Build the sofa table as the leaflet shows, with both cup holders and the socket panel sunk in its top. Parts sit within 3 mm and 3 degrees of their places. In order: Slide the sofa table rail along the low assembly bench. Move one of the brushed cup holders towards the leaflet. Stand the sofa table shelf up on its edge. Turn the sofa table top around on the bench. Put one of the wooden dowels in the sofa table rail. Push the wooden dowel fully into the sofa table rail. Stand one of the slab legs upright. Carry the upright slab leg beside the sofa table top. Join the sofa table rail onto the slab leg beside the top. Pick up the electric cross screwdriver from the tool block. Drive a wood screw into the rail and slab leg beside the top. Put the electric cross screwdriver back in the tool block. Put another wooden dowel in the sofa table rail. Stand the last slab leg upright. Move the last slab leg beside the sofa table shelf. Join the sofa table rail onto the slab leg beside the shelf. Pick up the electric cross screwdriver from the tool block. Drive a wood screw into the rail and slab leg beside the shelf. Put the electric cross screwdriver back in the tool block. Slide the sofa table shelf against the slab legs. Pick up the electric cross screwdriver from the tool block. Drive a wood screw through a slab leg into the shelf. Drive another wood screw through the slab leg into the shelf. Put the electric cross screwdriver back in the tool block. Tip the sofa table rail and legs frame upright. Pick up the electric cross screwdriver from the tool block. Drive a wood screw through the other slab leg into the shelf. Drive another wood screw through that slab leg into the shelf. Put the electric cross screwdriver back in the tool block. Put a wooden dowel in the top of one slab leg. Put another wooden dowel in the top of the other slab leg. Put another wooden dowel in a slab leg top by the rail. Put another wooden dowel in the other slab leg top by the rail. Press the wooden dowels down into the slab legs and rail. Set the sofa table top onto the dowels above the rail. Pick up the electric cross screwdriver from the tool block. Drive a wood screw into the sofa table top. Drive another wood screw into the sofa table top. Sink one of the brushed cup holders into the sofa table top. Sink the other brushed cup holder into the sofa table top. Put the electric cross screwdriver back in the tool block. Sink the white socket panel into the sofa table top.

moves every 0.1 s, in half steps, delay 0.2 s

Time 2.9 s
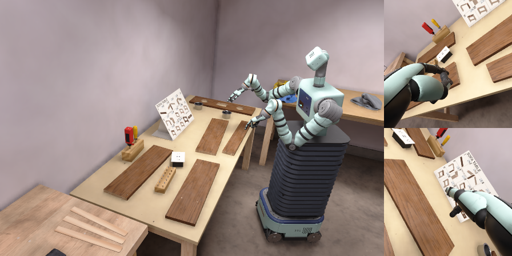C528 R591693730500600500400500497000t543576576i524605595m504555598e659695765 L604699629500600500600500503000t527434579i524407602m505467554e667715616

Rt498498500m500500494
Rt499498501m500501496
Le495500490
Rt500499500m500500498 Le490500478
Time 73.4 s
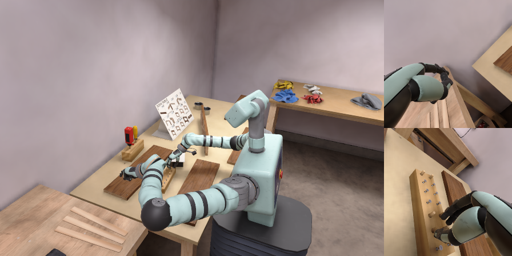C528 R476746586486599492414484452018t513524605i518555605m504555606e574707599 L435690481476597511589526462000t527435579i525408602m505467554e476644393

R503514499
R503508499
R503502499
hold
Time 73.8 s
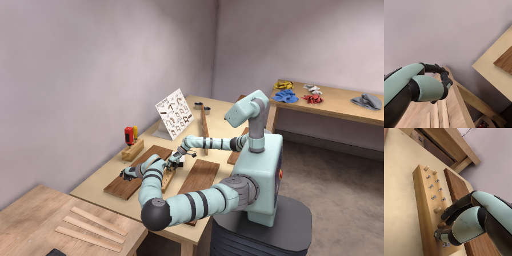C528 R476750586486599492414484452018t513524605i518555605m504555606e574709598 L435690481476597511589526462000t527435579i525408602m505467554e476644393

hold
R500498500t500503500i500498500m500497500
Rt500505500i500495500m500494500
hold
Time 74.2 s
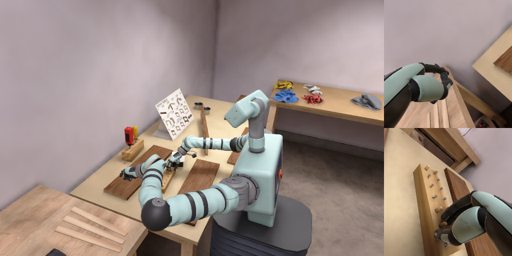C528 R476750586486599492414484452018t513524605i518555605m504554606e574709598 L435690481476596511589526462000t527435579i525408602m505467554e476644393

Rt500505500i500495500m500494500
Rt500505500i500495500m500494500
Rt500505500i500495500m500494500
Rt499505500i500495500
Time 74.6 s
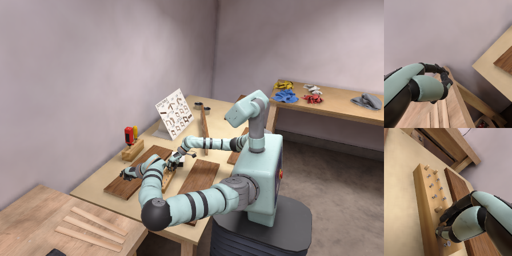C528 R476750586486599493414484452006t513529605i518549605m504547606e573709598 L435690481476597511589526462000t527435579i525408602m505467554e476644393

R503498499t500502499i500499499m500498499
Rt500506497i500497498m500498498
Rt501510496i499494497m500496497
hold
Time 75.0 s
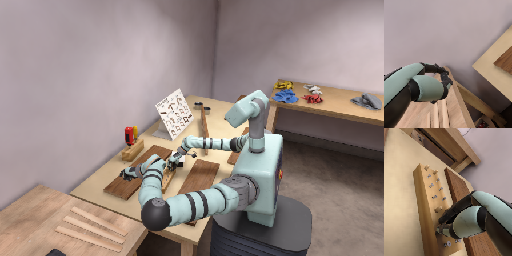C528 R476750586486599493414484452001t513532605i518546606m503544606e574709598 L435690481476597511589526462000t527435579i525408602m505467554e476644393

hold
Rt500506498i500496499m500497499
Rt500505498
R503492499m501498499
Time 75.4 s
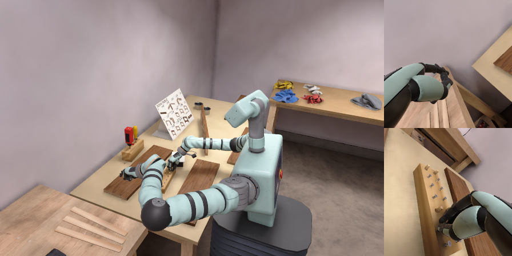C528 R476750586486599492414484452000t513534604i518545605m503544605e574709598 L435690481476597511589526462000t527435579i525408602m505467554e476644393

R503484499
R503476499i499497499
R503468499
R508454496
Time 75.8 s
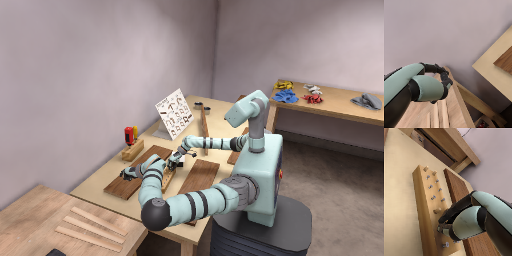C528 R476749586486599493414484452000t513534604i518545605m504544605e574709598 L435690481476597511589526462000t527435579i525408602m505467554e476644393

R514438494
R520428492t500507498i500496498m500497498
R520432492i500495498m500496498
R515448492t500508497
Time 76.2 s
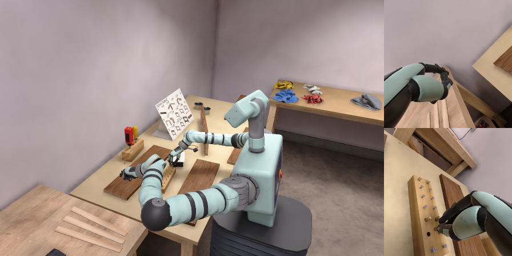C528 R478737585486599493414484452000t513534604i518545605m504545605e575704602 L435690481476597511589526462000t527435579i525408602m505467554e476644393

R508466494
R505484497
hold
hold
